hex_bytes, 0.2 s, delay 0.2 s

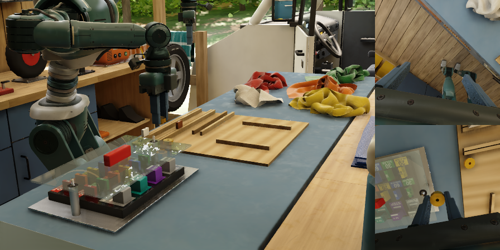R -80 312 1127, -1 100 0, 45 0 89, 28. L 3 202 1916, 0 100 0, -3 0 -100, 110. Base. Camera 435, -1 29 96, 100 3 0

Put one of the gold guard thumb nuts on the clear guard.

8117988677F97F8735CD4800800800800800800000800800800
